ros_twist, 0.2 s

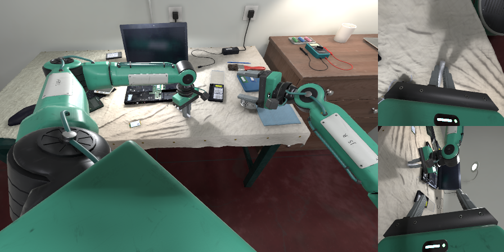R 610 256 208, 0 96 -26, 0 26 96, 80. L 519 437 13, 0 -1 -100, -100 6 0, 11. Camera 113 54 578, 48 44 -76, 67 -74 0

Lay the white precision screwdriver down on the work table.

right_twist: {linear: {x: 0.000, y: 0.000, z: 0.000}, angular: {x: 0.00, y: 0.00, z: 0.00}}
right_gripper: {position: 0.080}
left_twist: {linear: {x: -0.001, y: -0.001, z: 0.002}, angular: {x: 0.00, y: 0.00, z: 0.00}}
left_gripper: {position: 0.032}
